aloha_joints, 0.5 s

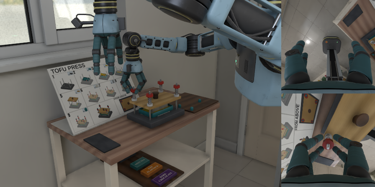R joints 54 59 -49 96 -107 101 45, 492 -338 145, 0 0 -100, -96 27 0, 23, tips 18 -19 131, 19 20 131, -19 20 131, -19 -20 132. L joints 119 24 -99 80 -65 97 -34, 495 86 347, 0 0 -100, 0 -100 0, 112, tips 19 66 131, 19 -66 131, -19 -66 131, -19 66 131. Torso joints 688. Base. Camera 334 778 489, 11 -95 -31, -99 -10 -3
[2.068, 0.414, -1.726, 1.396, -1.134, 1.700, -0.596, 1.00, 0.019, 0.066, 0.131, 0.019, -0.066, 0.131, -0.019, -0.066, 0.131, -0.019, 0.066, 0.131, 0.945, 1.022, -0.849, 1.672, -1.873, 1.757, 0.781, 0.21, 0.018, -0.019, 0.131, 0.019, 0.020, 0.131, -0.019, 0.020, 0.131, -0.019, -0.020, 0.132, 0.688, 0.000, 0.000, 0.000]

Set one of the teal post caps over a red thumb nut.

[2.069, 0.415, -1.726, 1.398, -1.134, 1.700, -0.596, 1.00, 0.019, 0.066, 0.131, 0.019, -0.066, 0.131, -0.019, -0.066, 0.131, -0.019, 0.066, 0.131, 0.985, 1.044, -0.822, 1.692, -1.836, 1.817, 0.780, 0.20, 0.018, -0.019, 0.131, 0.019, 0.020, 0.132, -0.019, 0.020, 0.131, -0.019, -0.020, 0.131, 0.688, 0.000, 0.000, 0.000]
